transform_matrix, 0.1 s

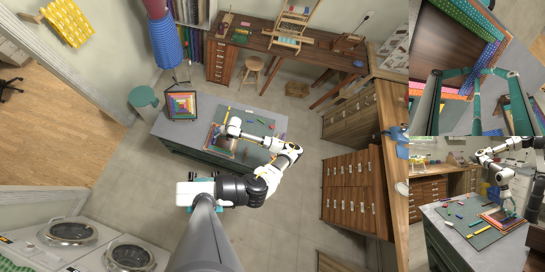R 460 -112 61, 7 36 -93, 34 87 36, 20, tips 0 -20 199, 12 8 198, -12 8 199. Base. Camera 32 -10 1164, 36 0 -93, -1 -100 0
matrix: -0.939 0.337 0.073 0.460 0.340 0.869 0.359 -0.112 0.057 0.362 -0.930 0.061; gripper: 0.020; thumb: 0.000 -0.020 0.199; index: 0.012 0.008 0.198; middle: -0.012 0.008 0.199
base: 0.000 0.000 0.000

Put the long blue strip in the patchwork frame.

matrix: -0.938 0.337 0.075 0.458 0.340 0.866 0.367 -0.108 0.059 0.370 -0.927 0.058; gripper: 0.005; thumb: 0.000 -0.012 0.197; index: 0.012 0.003 0.197; middle: -0.011 0.002 0.198
